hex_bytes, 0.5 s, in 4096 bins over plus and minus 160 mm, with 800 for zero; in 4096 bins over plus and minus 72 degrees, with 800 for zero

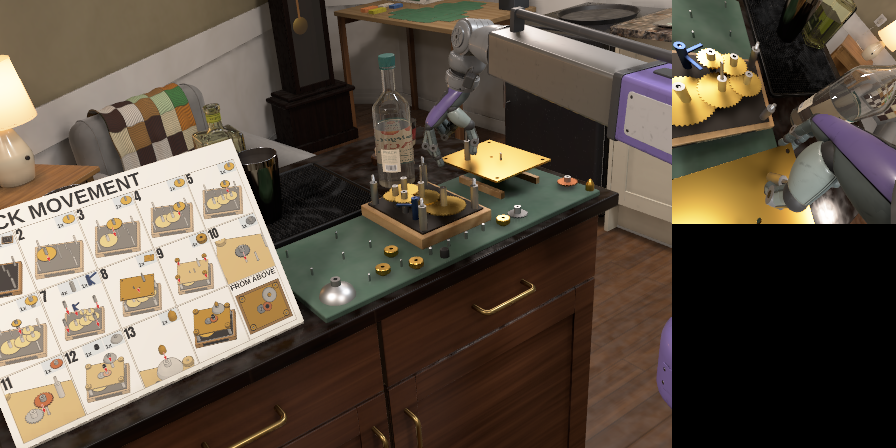R 181 519 1287, 32 94 -9, -89 33 30, 56, tips 15 16 122, 25 83 123, 5 90 123, -8 29 64, -17 31 57. Base. Camera 599, -5 45 89, 99 12 0

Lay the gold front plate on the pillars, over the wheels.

9818605EA8008008008FC800800800800800800800800800800800800800800800800800800
